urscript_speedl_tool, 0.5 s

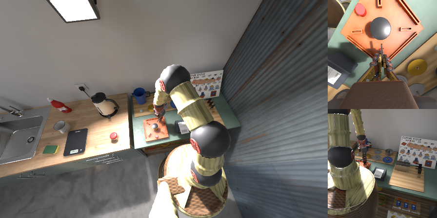R -34 950 440, 0 100 0, -84 1 55, 3. Base. Camera 1895, 0 87 50, 100 0 0

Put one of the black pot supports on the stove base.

speedl(in_tool([0.001, 0.001, 0.019, 0.00, 0.00, 0.00]), a=5)
rq_move(255)
set_base([0.000, 0.000, 0.000])
